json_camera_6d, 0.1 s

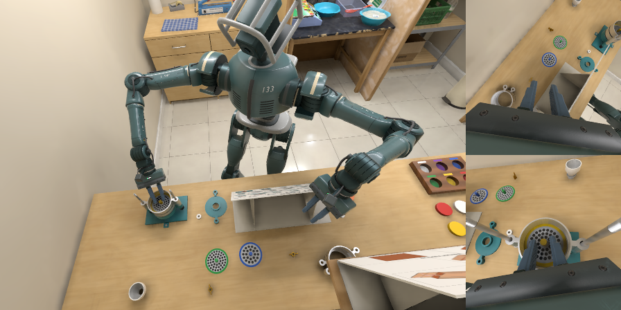R -315 187 939, 27 93 26, -93 32 -16, 26. L 233 176 657, -37 69 62, -49 -71 51, 26. Base. Camera 983, -6 -56 -83
{"right": {"position": [-0.315, 0.187, 0.939], "rotation": [0.233, 0.197, -0.952, -0.935, 0.316, -0.164], "gripper": 0.026}, "left": {"position": [0.233, 0.176, 0.657], "rotation": [-0.788, 0.113, -0.605, -0.490, -0.711, 0.505], "gripper": 0.026}, "base": [0.000, 0.000, 0.000]}

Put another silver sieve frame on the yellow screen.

{"right": {"position": [-0.323, 0.157, 0.921], "rotation": [0.231, 0.225, -0.947, -0.941, 0.300, -0.158], "gripper": 0.026}, "left": {"position": [0.242, 0.153, 0.638], "rotation": [-0.814, 0.122, -0.568, -0.467, -0.719, 0.515], "gripper": 0.026}, "base": [0.000, 0.000, 0.000]}
